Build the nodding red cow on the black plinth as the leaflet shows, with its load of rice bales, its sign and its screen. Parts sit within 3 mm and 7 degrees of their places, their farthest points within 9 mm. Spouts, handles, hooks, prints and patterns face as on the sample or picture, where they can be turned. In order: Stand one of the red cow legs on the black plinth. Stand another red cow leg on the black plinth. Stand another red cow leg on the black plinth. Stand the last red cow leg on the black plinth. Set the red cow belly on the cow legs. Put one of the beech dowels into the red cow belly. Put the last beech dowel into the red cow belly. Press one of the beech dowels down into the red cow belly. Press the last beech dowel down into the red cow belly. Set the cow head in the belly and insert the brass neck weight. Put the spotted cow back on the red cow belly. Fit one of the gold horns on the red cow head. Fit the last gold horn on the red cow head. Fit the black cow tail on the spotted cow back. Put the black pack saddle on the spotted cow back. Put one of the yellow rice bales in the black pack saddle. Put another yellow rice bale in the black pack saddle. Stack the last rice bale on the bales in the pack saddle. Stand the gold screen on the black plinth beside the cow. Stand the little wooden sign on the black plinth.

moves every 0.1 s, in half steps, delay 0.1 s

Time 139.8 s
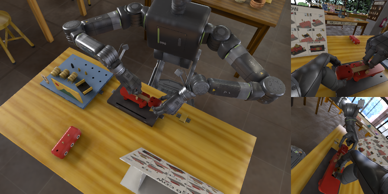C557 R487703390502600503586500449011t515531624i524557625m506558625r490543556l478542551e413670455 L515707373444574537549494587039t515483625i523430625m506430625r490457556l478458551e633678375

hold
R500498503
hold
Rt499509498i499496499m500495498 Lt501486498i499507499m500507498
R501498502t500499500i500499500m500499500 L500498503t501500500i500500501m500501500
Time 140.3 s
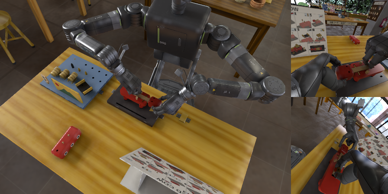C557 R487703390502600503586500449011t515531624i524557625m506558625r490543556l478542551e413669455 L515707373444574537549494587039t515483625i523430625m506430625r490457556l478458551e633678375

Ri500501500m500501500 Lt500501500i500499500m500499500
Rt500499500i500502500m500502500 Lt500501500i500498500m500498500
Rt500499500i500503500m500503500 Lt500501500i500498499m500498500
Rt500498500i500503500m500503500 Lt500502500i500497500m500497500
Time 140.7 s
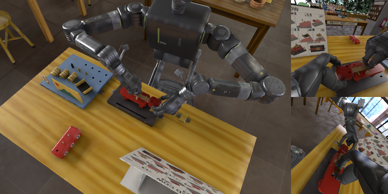C557 R487703390502600503586500449015t515529625i524559626m506560625r490543556l478542551e413669455 L515707373444574537549494587043t515486625i523428626m506428625r490457556l478458551e633678374

R501486502t500493500i500509500m500508500r500500503l501498502 Lt500506500i500491500m500491500r500500503l501502502
R501464502t500495500r500499504l500499503 Li500490500m500490500r500501504l500501502
R501444502t500498500r500498507l501498505 L500484500t500502500r500502507l500501504
R500436503t500501500i500503500m500502500l500499503 L501464502l500501503
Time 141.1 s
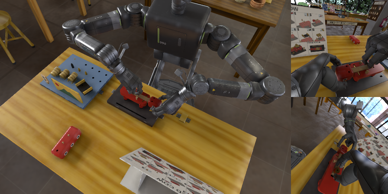C557 R487699390502600503586500449029t515523625i524567626m506567625r490542559l478541553e413667454 L515707373444574537549494587058t515491625i523419625m506419625r490458559l478459553e633678374

R500448503r500500503 L500446503r500500504l501502504
Rr500500502l500500502 L500436503r500500502l501502503
R501492502r500500502 L498446501r500500502l501501504
Rr500500502 Ll500500502
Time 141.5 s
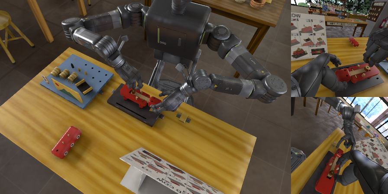C557 R487691390502600503586500449029t515524625i524569626m506569625r490541564l478540557e414664453 L515696373444574537549494587058t515490625i523417625m506417625r490459564l479461557e632673373

Rr500500502l500500502 L500492503r500500502
Ll500500501
Rl501500501
B500499501
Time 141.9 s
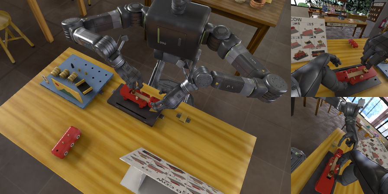C557 R487691390502600503586500449029t515524625i524569626m506569625r490541566l478540559e414664453 L515694373444574537549494587058t515490625i523417625m506417625r490459566l479461560e632673373

Rl501499501 B501491509
B504477524
B508462540
B510452550
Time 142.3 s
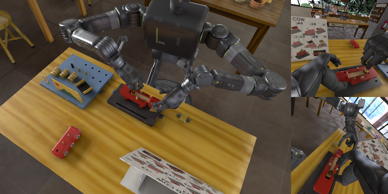C557 R486690388501600504589500455029t515525625i524569626m506569625r490541566l479539560e407664447 L514694373441574533543494590058t515490625i523417625m506417625r490459566l479461560e629673381

B511449553
B510452551
B508461542
B505475527
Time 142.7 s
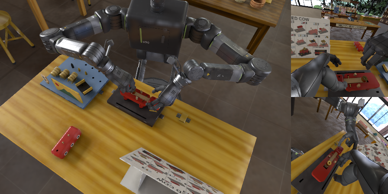C557 R477691384502600504595499469029t515524625i524569626m506569625r490541566l479539560e393664430 L508695374438575524529494595058t515490625i523417625m506417625r490459566l479461560e623673399

hold
hold
hold
hold
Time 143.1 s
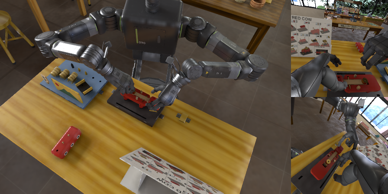C557 R478690384501600504596500471029t515525625i524569626m506569625r490541566l479539560e391664427 L509694373437574523527494596058t515490625i523417625m506417625r490459566l479461560e622673401

hold
L494498501
hold
hold
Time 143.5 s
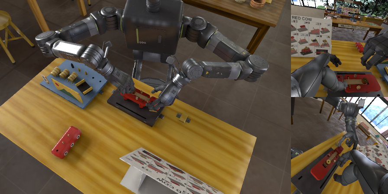C557 R477691384501600504596500471029t515524625i524569626m506569625r490541566l479539560e391664428 L508694373437574523528494596058t515490625i523417625m506417625r490459566l479461560e622673401

R500496500 L501496502
R491486495500504500500t500495500i500505500m500506500 L504484503497502495500
R478480486498506501500t500489500i500511500m500511500 L511472504494504487500
R451492468498508501500t500484500i500516500m500516500 L540470505490506480500
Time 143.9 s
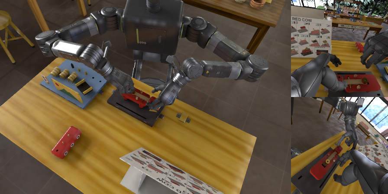C557 R474688381501600503595500468044t515518625i524577626m506577625r490541566l479539560e391663428 L510691374442578522529495596058t515490625i523417625m506417625r490459566l479461560e621671400

R428512452498508501500t500482500i500517500m500517500 L572474507489508477500
R419526443t500482500i500517500m500518500 L595480508490508478500
R419528441498504501500t500486500i500513500m500513500 L603486511491506482500
R419530443498504501500 L605490510493504486500
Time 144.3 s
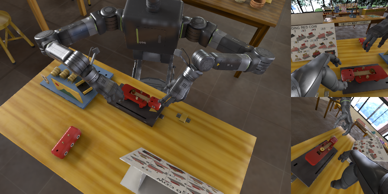C557 R460693371501600503593500465082t515498625i524595626m506595626r490541566l479539560e388667432 L527688374454587519532497595058t515490625i523417625m506417625r490459566l479461560e631667411

R417530442498504501500e496510506 L606490509494504487500
R418532444498504501500 L605492510494506487500
R417532442498506501500 L605492510493506486500
R419534443 L602492509491506482500
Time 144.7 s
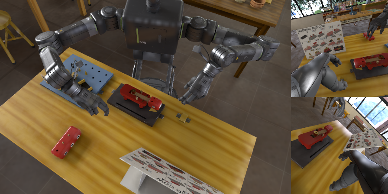C557 R442700358501600502592499461088t515495625i524598626m506598625r490541566l479539560e388670432 L550687376462591516535499594058t515490625i523417625m506417625r490459566l479461560e642665431

R419532441499504503500 L602492509490506480500
R417534442499504503500 L603492511491506482500
R419534443498504501500 L605492510492506484500
R419534443496506502500 L605492510493504486500e510504573
